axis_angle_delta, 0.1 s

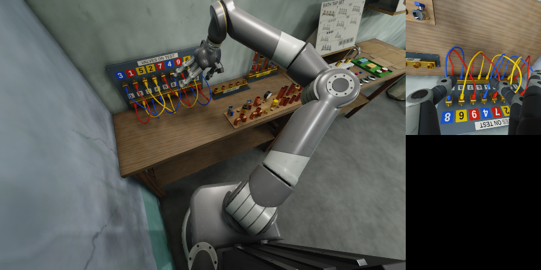R 645 89 255, 21 27 -94, -42 89 17, 72, tips 0 -49 176, 30 122 159, 0 46 178, -30 124 157. Base. Camera 10 148 691, 56 -6 -83, -11 -99 0

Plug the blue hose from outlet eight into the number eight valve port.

position: -1.6 0.6 0.3; rotation: -0.83 0.10 0.55 1.8; gripper: 7.2; thumb: 0.0 0.0 0.0; index: 0.0 0.3 -0.3; middle: 0.0 0.0 0.0; ring: 0.0 0.0 0.0
base: 0.0 0.0 0.0
